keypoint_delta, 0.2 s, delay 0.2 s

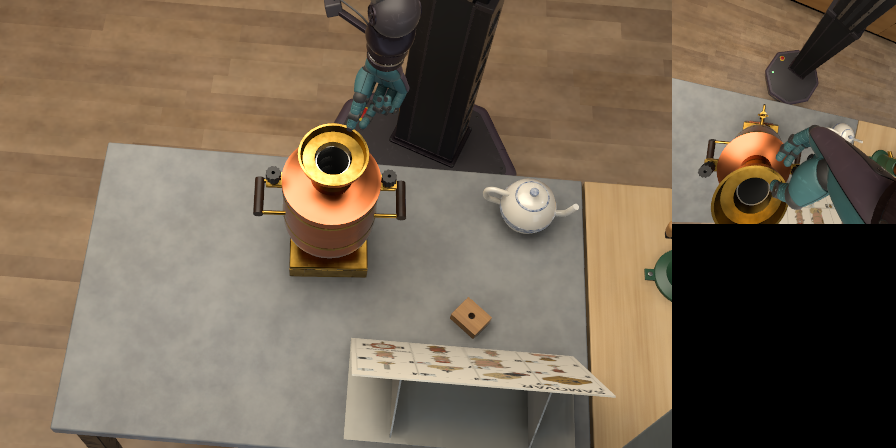R 78 1423 870, -36 70 -62, 35 72 60, 26, tips 15 26 125, 24 67 126, 7 67 125, -10 40 66, -21 40 59. Base. Camera 2571, 3 90 43, 100 -3 0

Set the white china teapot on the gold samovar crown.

R515492518529500487513500494t500500500i500500500m500500500r500500500l500500499 B500500500
